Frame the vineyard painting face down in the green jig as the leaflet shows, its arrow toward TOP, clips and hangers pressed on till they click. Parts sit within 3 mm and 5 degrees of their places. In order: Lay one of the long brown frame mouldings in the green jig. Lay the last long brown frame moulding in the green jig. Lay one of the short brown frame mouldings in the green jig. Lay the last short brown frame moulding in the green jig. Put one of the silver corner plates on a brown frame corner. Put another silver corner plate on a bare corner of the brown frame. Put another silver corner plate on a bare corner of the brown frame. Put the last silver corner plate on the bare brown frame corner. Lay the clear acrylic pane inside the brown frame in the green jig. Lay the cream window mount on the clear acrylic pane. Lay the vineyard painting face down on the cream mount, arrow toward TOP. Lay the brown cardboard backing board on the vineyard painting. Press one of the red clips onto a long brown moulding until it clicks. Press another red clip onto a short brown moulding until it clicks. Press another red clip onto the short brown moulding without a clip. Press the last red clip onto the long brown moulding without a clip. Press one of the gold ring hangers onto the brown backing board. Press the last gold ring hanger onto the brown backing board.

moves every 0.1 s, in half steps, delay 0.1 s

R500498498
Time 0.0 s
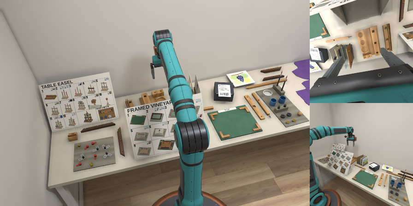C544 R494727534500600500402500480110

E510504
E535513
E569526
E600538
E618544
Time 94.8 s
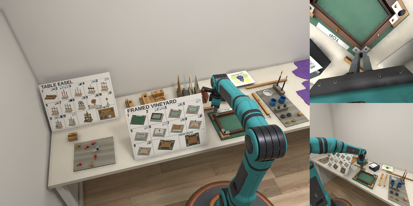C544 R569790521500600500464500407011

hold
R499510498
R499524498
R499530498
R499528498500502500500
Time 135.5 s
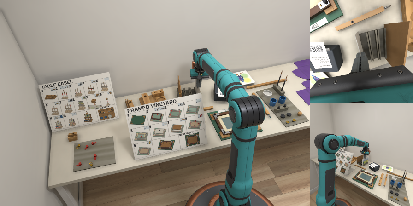C544 R548775563498600501400498496001

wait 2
R500474498
R502450496500498502500
R515420485498486504500
R532406467494468510500
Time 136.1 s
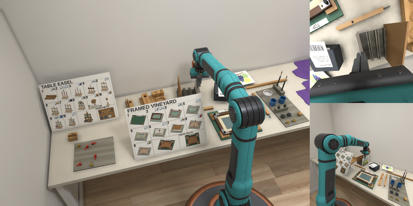C544 R548773563498600500400498495001

R556426443489444515500
R574456423484426520500
R588486408480412523500
R594500400476406524500
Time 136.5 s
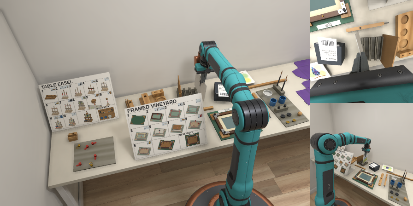C544 R554761556492600495404491472001

R598506398474404521500
R600508397472404520500
R603510397469404517500
R605514399467404515500
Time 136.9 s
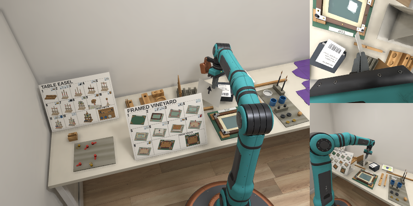C544 R567762542487597479427477436001

R606516399467404513500
R608518399467404510500
R606518402466406507500
R602522409468412504500
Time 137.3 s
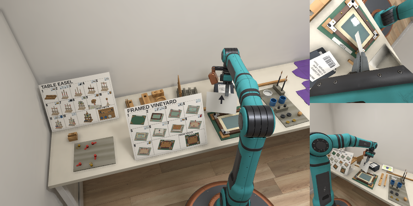C544 R586764525498590457477458412001

R581530429474430501500
R556536452480450500500
R531530473488472499500
hold
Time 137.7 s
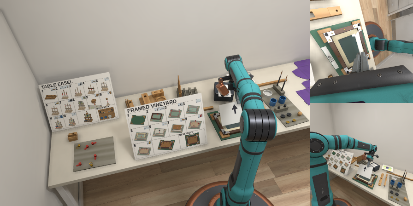C544 R600769513515583447514445418001

hold
hold
hold
R500506498
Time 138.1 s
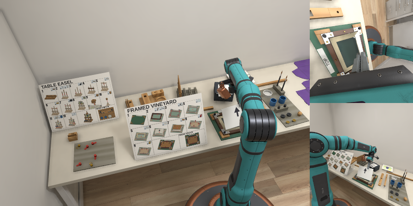C544 R601771511519582446518443420001

R500514500500498500500
R500522500
R500522502
R494516499
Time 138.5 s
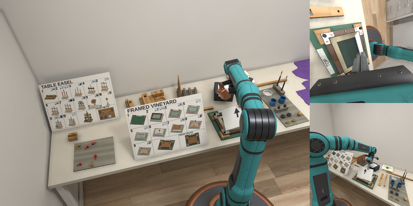C544 R601774512519582445519442420001

R493510496501500502500
R500508492501504506500
R511510488499508512500
R515510487
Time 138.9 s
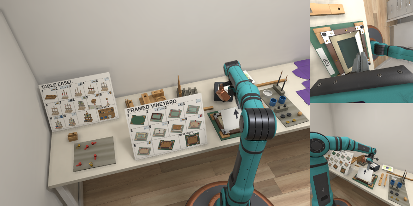C544 R601776511518582446519443420001

R513506487498506508500
R509504490
R504504493
hold
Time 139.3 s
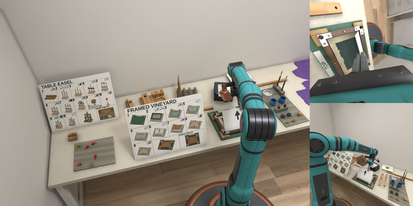C544 R603777510512582445519443420001

hold
hold
R499502496500498500525
hold
hold
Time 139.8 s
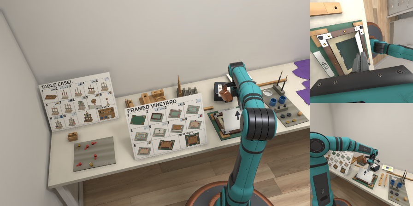C544 R603778510512582444519443420002

R500498498
R498500508
R494508523
R489520536502500500500
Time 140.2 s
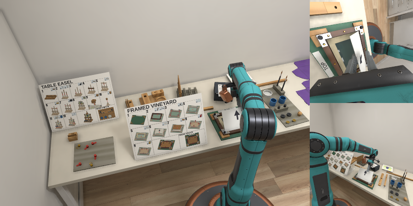C544 R603778510512582444519443420026

R487538544506500501500
R488554542512500503500
R491564537516500504500
R493566529516500504500
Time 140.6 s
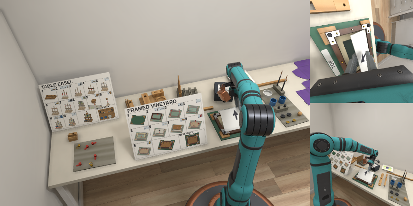C544 R602783516512583446520445419026

R495564521516500504500
R494550517512500503500
R495530513
R495512513
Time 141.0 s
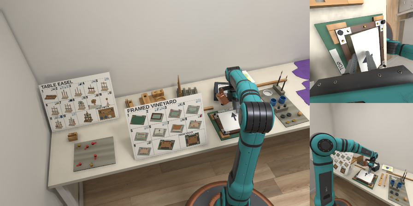C544 R601793520510588453521452415026

R496502516
R497498514
hold
hold
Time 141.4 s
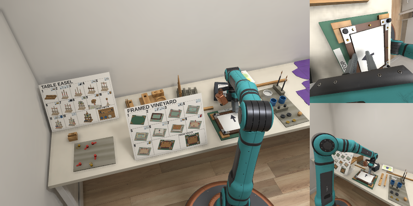C544 R600795523510588454521453414026

hold
hold
R498478501
R492456506502504499503
R465432518507520496500
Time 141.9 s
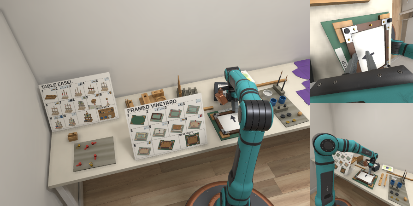C544 R600795523510588454521453414026

R430420533510540492496
R392426547515562489500
R366436557518578484500
R353448563523588483500
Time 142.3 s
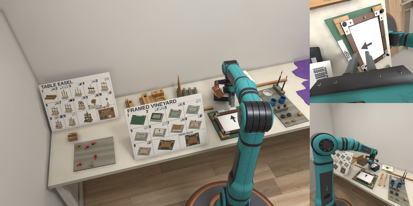C544 R592784528506590457505457410024

R346452564523592484500
R346454565524594485500
R345454567525594485500
R347454569523594484500
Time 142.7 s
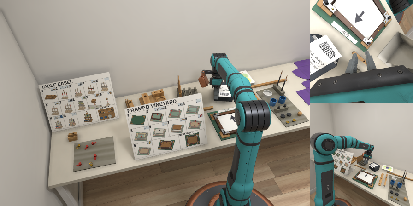C544 R569776538497594467458469415024

R346454568523594485500
R347452568524594485500
R349452569525592485500
R354454566525590486500
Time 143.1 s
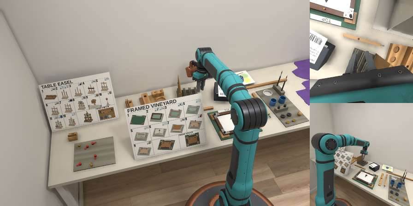C544 R545770549493598482419484443024

R363462563524586485500
R393484549519568490500
R426504532514546493500
R461514516507526497500
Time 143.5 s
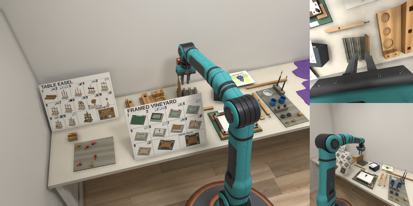C544 R524764559497600497401497485024

R481510506504512498500
hold
R500500500
hold
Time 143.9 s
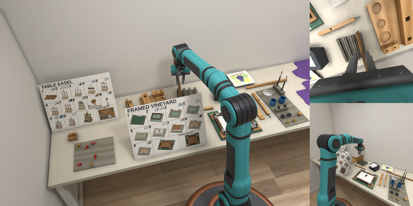C544 R519766561499600500400499496024

hold
hold
hold
R504498498
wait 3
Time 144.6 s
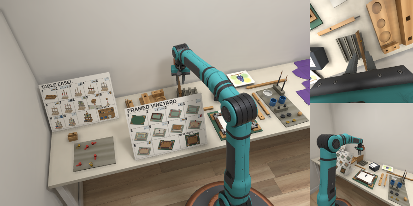C544 R519766561499600500400499496024

hold
R502516498
R502534498
R502550498500500498500
R500552500
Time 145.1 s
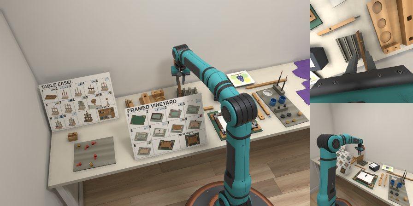C544 R519767561499600500400499496024

R500538498
hold
hold
hold
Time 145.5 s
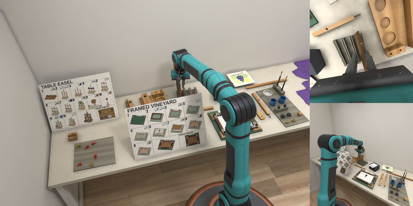C544 R519775562500600500400500496024

R502498500500500500476
hold
hold
hold
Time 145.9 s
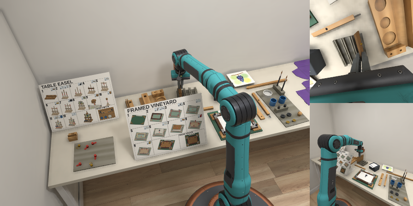C544 R519775562500600500400500496005

R500498498
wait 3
R502474498
R506450496500498500500
R523418485498486504500
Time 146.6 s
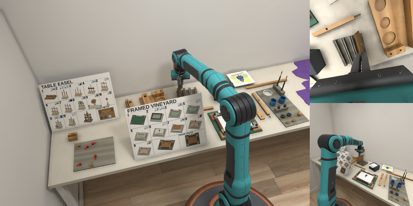C544 R519774562500600500400500496004

R549404468494468510500
R587424445489444515500
R618454428484426522500
R640484414479412525500
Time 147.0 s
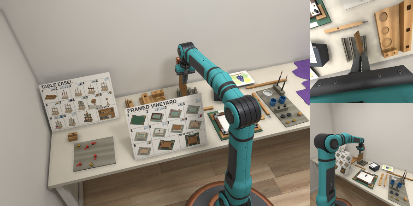C544 R527761557495600496403494477004

R648498408476406524500
R654504405475404522500
R656508401472404520500
R659510401471404518500
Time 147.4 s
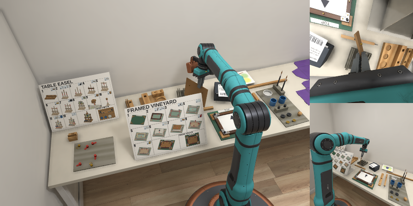C544 R547761545488598482423480440004

R660512401467402515500
R662514402467402513500
R664516404464402509500
R663518406465404505500
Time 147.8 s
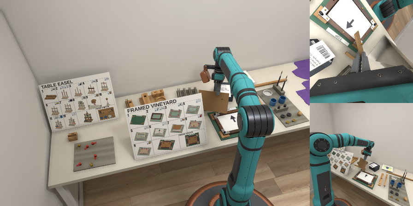C544 R575763528496591460471460413004

R655522413466410503500
R623530431472430501500
R584536453480452500500
R545530475488472499500
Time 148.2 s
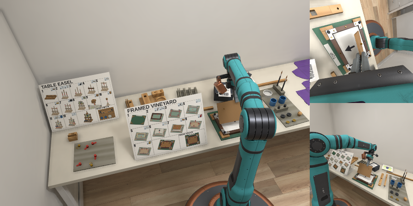C544 R598767515515584447512446417004

hold
hold
hold
hold
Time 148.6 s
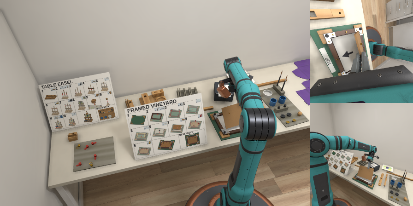C544 R602771513520582446519443420004

hold
hold
R499498498
R497498497
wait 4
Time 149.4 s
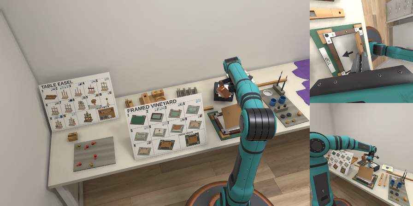C544 R601771513520582446519443420004

R499506498
R499514496
R499522496
R497524495
R493518494
